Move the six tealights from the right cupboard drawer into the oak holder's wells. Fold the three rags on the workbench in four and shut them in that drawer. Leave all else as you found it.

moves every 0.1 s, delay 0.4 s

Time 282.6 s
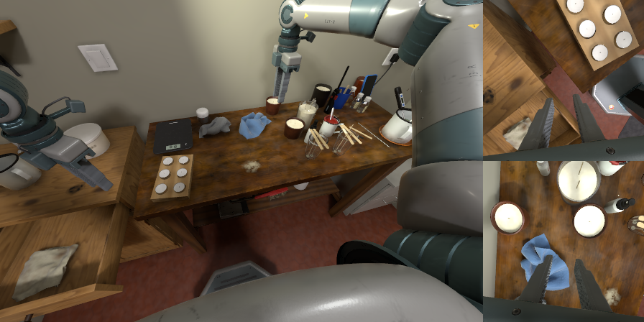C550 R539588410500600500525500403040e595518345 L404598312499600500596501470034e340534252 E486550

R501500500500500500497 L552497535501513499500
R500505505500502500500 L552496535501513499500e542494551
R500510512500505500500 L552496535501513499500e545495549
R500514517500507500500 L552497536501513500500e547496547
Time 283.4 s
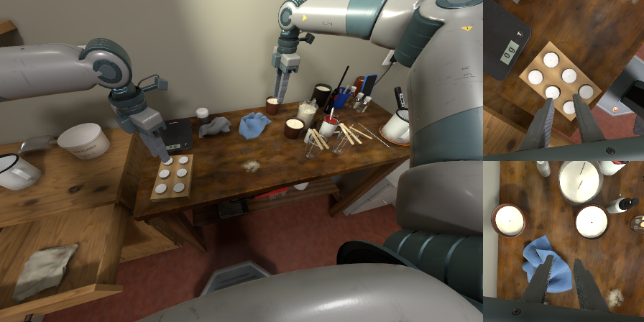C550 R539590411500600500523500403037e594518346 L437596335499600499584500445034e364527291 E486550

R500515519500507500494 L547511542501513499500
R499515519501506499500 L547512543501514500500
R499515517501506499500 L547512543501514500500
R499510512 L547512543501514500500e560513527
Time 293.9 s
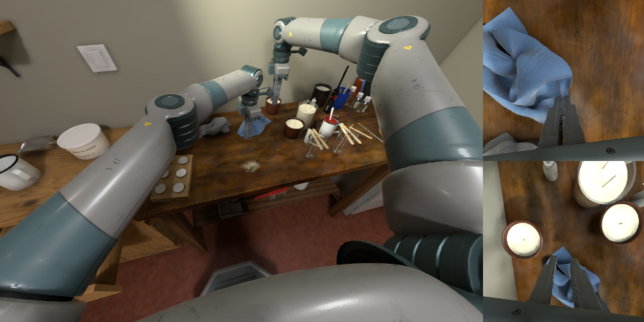C550 R538603427500600500505500400025e580528352 L508629398499600500539500408004e462555325 E486550

L488490479
L487491479
L488491480
L491493485
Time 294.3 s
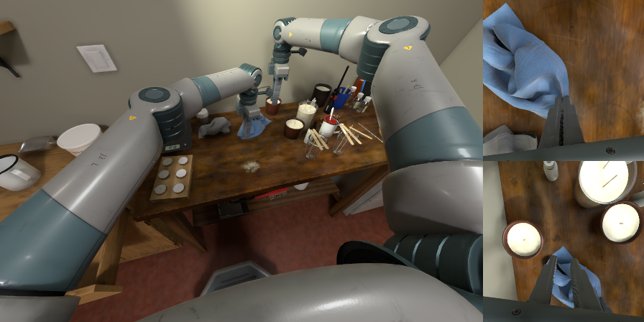C550 R538603426500600500505500400025e581528352 L506627394499600500539501408002e453551326 E486550

hold
hold
hold
hold
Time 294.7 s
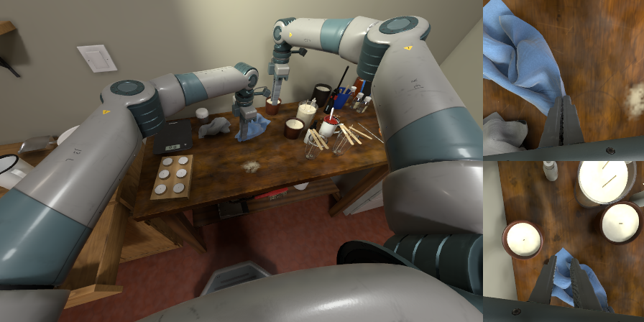C550 R538603426500600500505500400025e581528352 L502624387499600501539501408002e441548327 E486550

hold
hold
hold
L499499500
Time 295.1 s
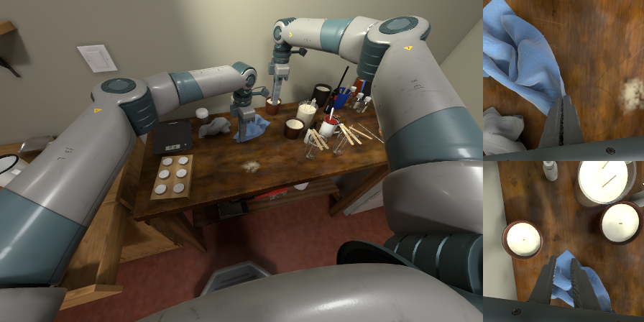C550 R538603426500600500505500400025e581528352 L501623386499600500539500408002e439548327 E486550

hold
hold
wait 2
L499499489
R499498497 L499499479
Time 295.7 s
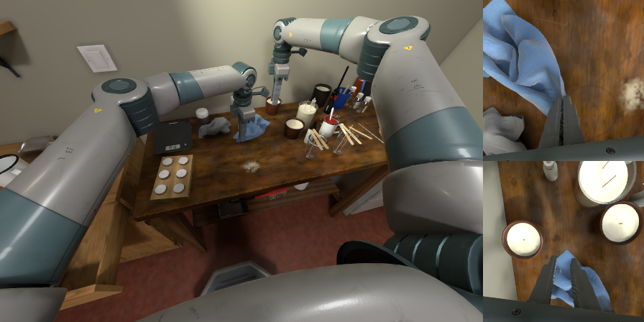C550 R538603426500600500505500400025e581528352 L501623386499600500539500408002e439548327 E486550

R500497490501498500500 L499498472
R500496483501496500500 L500498470
R502496477500495500500 L500498469e486495499
R502496475500494500500 L501498469
R502497475500494500500 L500498469
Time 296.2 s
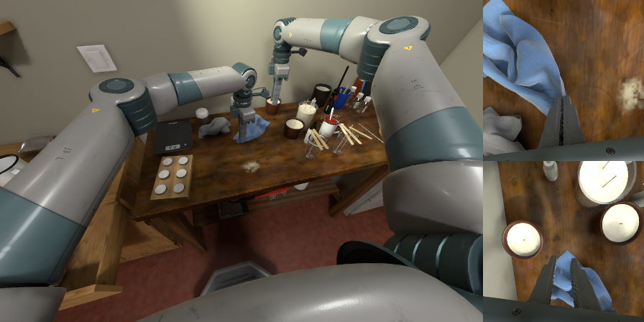C550 R538603426500600500505500400025e581528352 L501623383499600500539501408002e437547327 E486550

R501496475500494500500 L499498470
R500496475500495500500 L499498470
R500496476499495500500 L499498471
R500496483 L500498479
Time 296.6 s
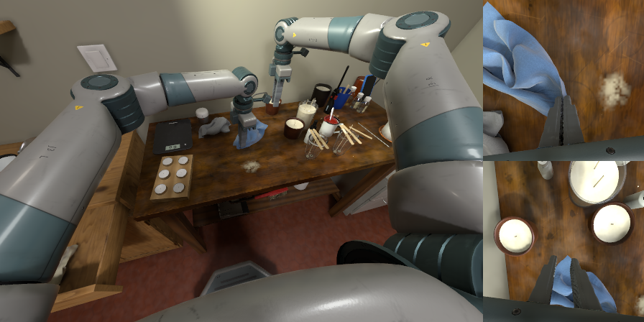C550 R539602420500600500510500400025e587526350 L501623374499600501539501408002e431545327 E486550

R500497490
hold
hold
hold
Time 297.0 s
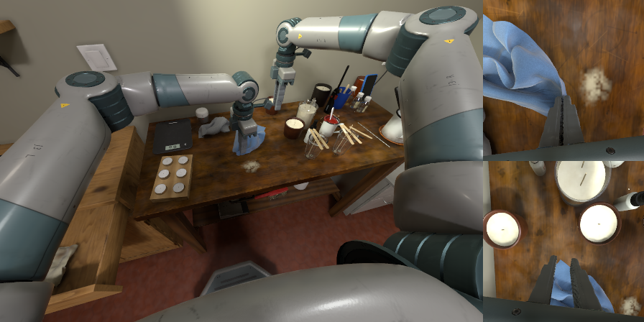C550 R539601413500600501517501401025e594524347 L501622364499600501539501408002e426544326 E486550

hold
hold
hold
hold
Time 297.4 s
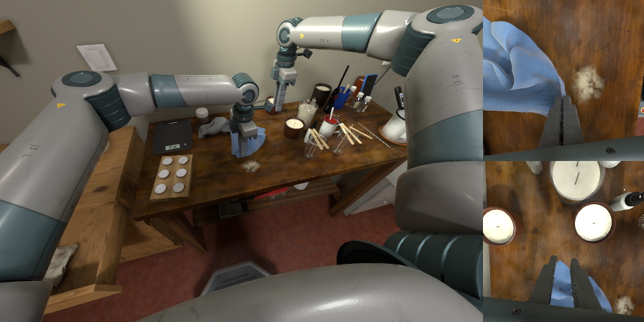C550 R540601411500600500518500402025e596524346 L501622362499600500539500408002e425544326 E486550

hold
R496500497501492501500 L499499499501500497500
R494501494502485502500e502502500 L499499499502500494500
R493503493502480503500e505504499 L499499498502500492500
R492503492503478503500e506504499 L498499498502500492500
R492503492502478503500 L499499498502500492500
R493503492502478503500 L499499500503500492500
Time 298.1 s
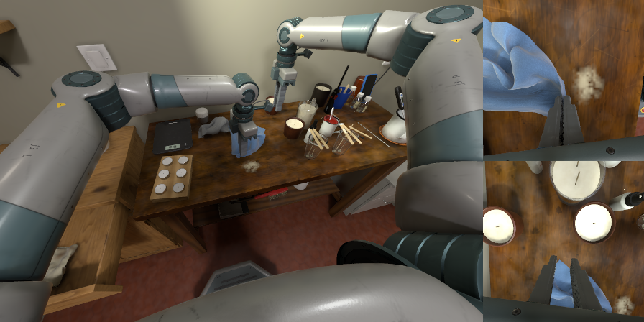C550 R539601410500600500520500402025e596524346 L501622362500600500539500408002e425544326 E486550

R493503492502478503500 L500499499503500491500
R493503492502478504500 L500499499503500491500
R492503491502477504500 L499499498503500491500
R492504491502478503500 L499499499502500492500
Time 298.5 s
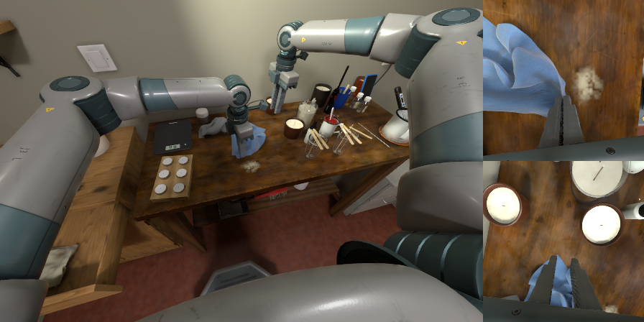C550 R537602408496600502543504410025e599525346 L501622362509600503539499408002e418546325 E486550

R492504491502478503500
R492503492503478503500 L499499499501500497500
R493503492502478503500
R493503491502478503500e502506500
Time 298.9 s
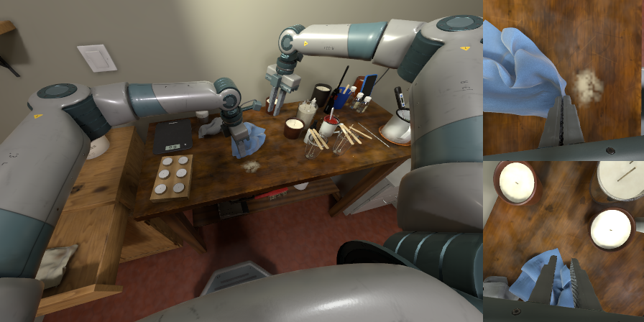C550 R535604406492600503564508424025e602527345 L501623362519598506539498408002e411549323 E486550

R493503491502478504500e502505500
R492503491502478504503e502506500
R492503491502478503500
R492503491502478503500
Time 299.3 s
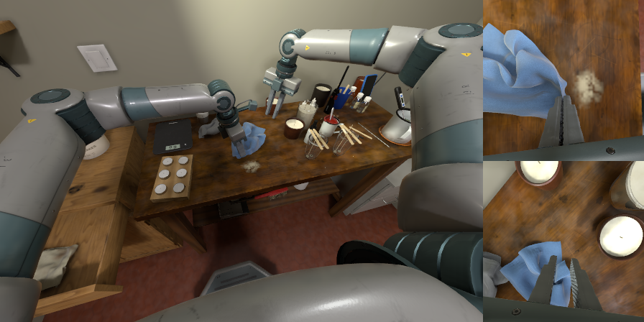C550 R533605404488599503580512441025e604530344 L501622362523597507539498408002e408550322 E486550

R492503491502478503500
R493504491502478503500
R493504491502477503500
R493504491503477503500
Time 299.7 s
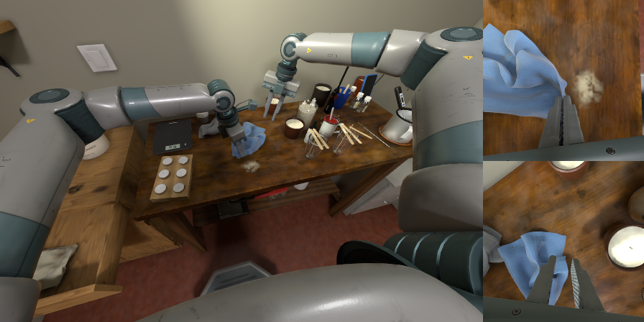C550 R530607401483598501593517467028e605531344 L501622362523597508539498408002e408550322 E486550

R492505491503478504500
R492507490502479504500
R491512491501485502500 L500499498
R489518491
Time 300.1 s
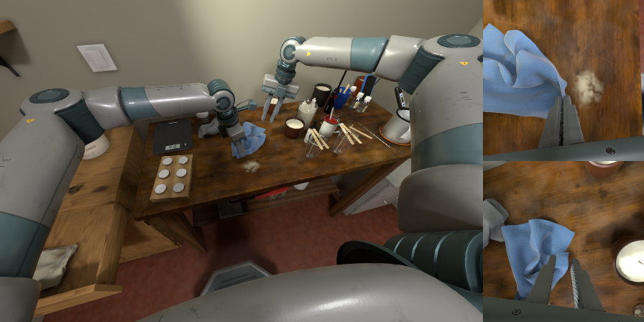C550 R528608399479598499598520492028e606534344 L501622362523597508539498408002e408550322 E486550

R488523491e492508505
R489525492
R491524493
R494524495
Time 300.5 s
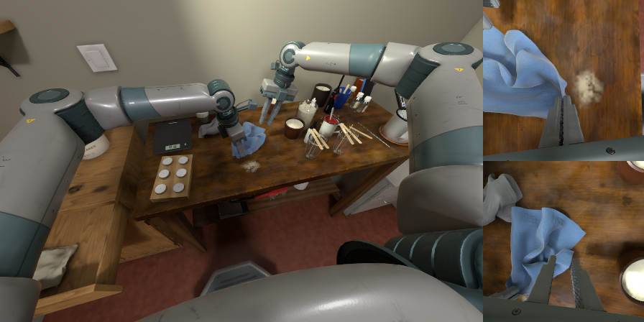C550 R525611396476597496596524517028e607537344 L501622362523597508539498408002e408550322 E486550

R497521497
R499519498
R499515499500500500497
R500512498
